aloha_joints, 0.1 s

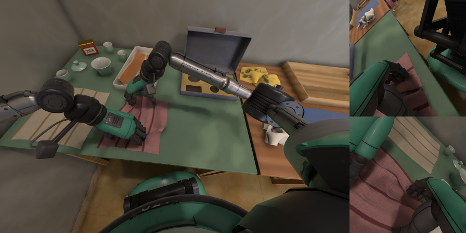R joints 68 30 -62 104 66 -75 -9, 481 10 22, -4 -11 -99, 31 94 -12, 77, tips 15 0 125, 21 93 126, 4 91 125, -13 94 122, -28 95 107. L joints 84 59 -85 130 95 -64 -44, 336 84 21, 3 11 -99, 34 93 12, 77, tips 15 1 125, 21 -92 125, 4 -90 125, -13 -93 121, -28 -95 107. Torso joints 159. Base. Head -15 47. Camera 175 -21 421, 47 -18 -87, -25 -97 6
[1.469, 1.025, -1.487, 2.265, 1.663, -1.123, -0.766, 0.81, 0.015, 0.001, 0.125, 0.021, -0.092, 0.125, 0.004, -0.090, 0.125, -0.013, -0.093, 0.121, -0.028, -0.095, 0.107, 1.179, 0.524, -1.076, 1.821, 1.155, -1.301, -0.155, 0.80, 0.015, 0.000, 0.125, 0.021, 0.093, 0.126, 0.004, 0.091, 0.125, -0.013, 0.094, 0.122, -0.028, 0.095, 0.107, 0.159, 0.000, 0.000, 0.000, -0.262, 0.820]

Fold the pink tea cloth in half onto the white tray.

[1.472, 1.032, -1.474, 2.268, 1.685, -1.126, -0.774, 0.62, 0.015, -0.009, 0.125, 0.021, -0.080, 0.125, 0.004, -0.079, 0.125, -0.013, -0.081, 0.121, -0.028, -0.085, 0.109, 1.208, 0.502, -1.067, 1.814, 1.167, -1.332, -0.139, 0.65, 0.015, 0.009, 0.125, 0.021, 0.085, 0.126, 0.004, 0.086, 0.125, -0.013, 0.086, 0.122, -0.028, 0.088, 0.109, 0.159, 0.000, 0.000, 0.000, -0.262, 0.820]
